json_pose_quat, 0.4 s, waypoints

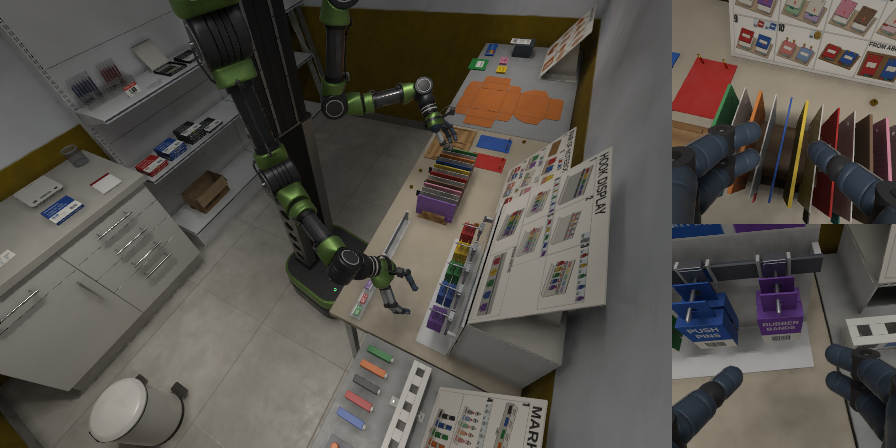R 652 -243 163, 70 12 -70, 19 -98 2, 63, tips 0 -40 145, 12 40 147, -12 40 147. L 430 399 215, 61 22 -77, 34 -94 0, 36, tips 0 27 145, 12 -26 147, -12 -26 147. Base. Camera 825 -608 996, -49 41 -77, 74 66 -12
{"right": {"position": [0.652, -0.243, 0.163], "rotation": [0.027, -0.918, -0.093, -0.384], "gripper": 0.063, "thumb": [0.000, -0.040, 0.145], "index": [0.012, 0.040, 0.147], "middle": [-0.012, 0.040, 0.147]}, "left": {"position": [0.430, 0.399, 0.215], "rotation": [0.060, -0.926, -0.161, -0.337], "gripper": 0.036, "thumb": [0.000, 0.027, 0.145], "index": [0.012, -0.026, 0.147], "middle": [-0.012, -0.026, 0.147]}, "base": [0.000, 0.000, 0.000]}

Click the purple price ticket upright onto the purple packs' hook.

{"right": {"position": [0.646, -0.243, 0.159], "rotation": [0.022, -0.926, -0.062, -0.371], "gripper": 0.047, "thumb": [0.000, -0.030, 0.146], "index": [0.012, 0.030, 0.147], "middle": [-0.012, 0.030, 0.147]}}
